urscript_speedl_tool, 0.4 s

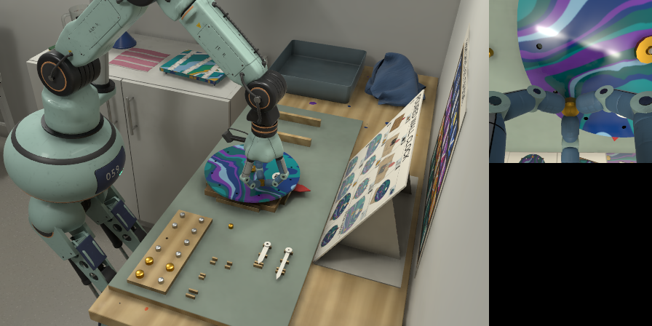R 55 757 981, 0 100 -1, 77 0 64, 13, tips 0 -15 133, 13 7 133, -13 7 133. Base. Camera 836, 1 58 82, 100 -2 0

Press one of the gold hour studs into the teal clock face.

speedl(in_tool([-0.022, 0.169, 0.000, 0.00, 0.00, 0.00]), a=5)
rq_move(255)
set_thumb([0.000, 0.000, 0.000])
set_index([0.000, 0.000, 0.000])
set_middle([0.000, 0.000, 0.000])
set_base([0.000, 0.000, 0.000])
